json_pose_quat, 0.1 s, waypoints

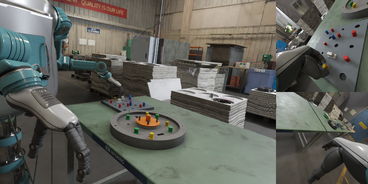R 473 -206 137, 0 0 -100, 100 0 0, 96, tips 15 -12 123, 21 106 124, 4 106 125. L 180 615 40, 0 0 -100, -88 -47 0, 24, tips 15 -27 124, 24 -66 126, 6 -67 125. Base. Camera 693 -434 342, -31 93 -21, 94 34 9
{"right": {"position": [0.473, -0.206, 0.137], "rotation": [0.000, -0.707, -0.707, 0.000], "gripper": 0.096, "thumb": [0.015, -0.012, 0.123], "index": [0.021, 0.106, 0.124], "middle": [0.004, 0.106, 0.125]}, "left": {"position": [0.180, 0.615, 0.040], "rotation": [0.000, -0.857, 0.515, 0.001], "gripper": 0.024, "thumb": [0.015, -0.027, 0.124], "index": [0.024, -0.066, 0.126], "middle": [0.006, -0.067, 0.125]}, "base": [0.000, 0.000, 0.000]}

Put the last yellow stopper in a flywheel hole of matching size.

{"right": {"position": [0.473, -0.206, 0.138]}, "left": {"rotation": [0.001, -0.854, 0.520, 0.001], "gripper": 0.023, "thumb": [0.015, -0.030, 0.124], "index": [0.024, -0.063, 0.125], "middle": [0.006, -0.065, 0.125]}}
